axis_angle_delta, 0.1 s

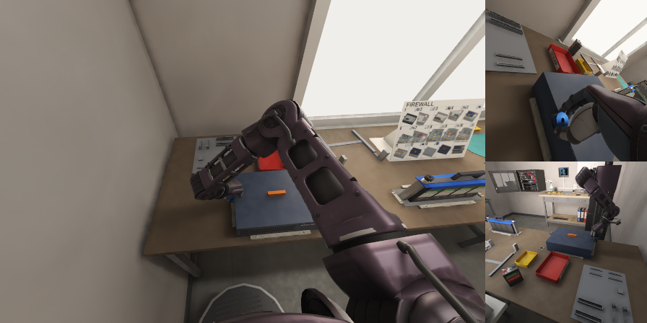R 458 -44 105, 0 0 -100, 48 -88 0, 17, tips 12 22 104, 20 52 106, 6 51 105, -8 36 47, -19 35 42. Base. Head -12 48. Camera 128 -17 664, 66 -14 -74, -21 -98 0

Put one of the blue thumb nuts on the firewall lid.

position: -0.1 0.1 0.0; rotation: -0.02 0.01 -1.00 22.5; gripper: 0.3; thumb: 0.4 1.5 -0.4; index: -0.2 -1.0 -0.3; middle: -0.1 -0.6 -0.3; ring: 0.0 -0.1 0.0; little: 0.0 0.0 0.0
base: 0.0 0.0 0.0
